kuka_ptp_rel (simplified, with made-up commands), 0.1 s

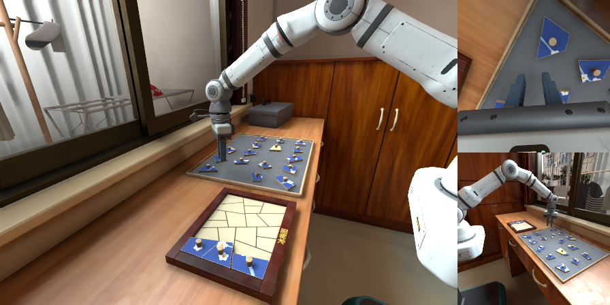R joints -4 51 74 3 56 -45, 712 60 70, -3 4 -100, 73 -68 -5, 26. Torso joints 485. Camera 289 633 369, 53 -76 -37, -83 -56 -3

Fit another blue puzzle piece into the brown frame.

PTP_REL {A1 1.43, A2 2.68, A3 -5.21, A4 -0.73, A5 2.25, A6 2.97}
